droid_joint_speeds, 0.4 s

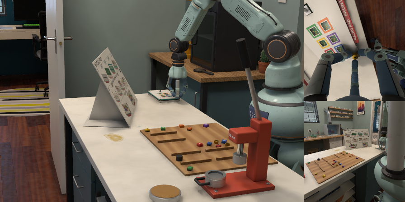R joints 56 43 101 11 32 166, 264 -424 32, 0 0 -100, -63 78 0, 22, tips 0 -15 144, 19 8 146, -17 12 147. Torso joints 285. Base. Camera 1093 1588 590, -32 -91 -26, -95 32 2

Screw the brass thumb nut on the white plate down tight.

[0.01, -0.10, 0.03, -0.02, 0.06, 0.02, 0.76, 0.000, -0.016, 0.004, -0.002, 0.003, 0.000, 0.012, -0.001, -0.001, 0.001, 0.000, 0.000, 0.000]
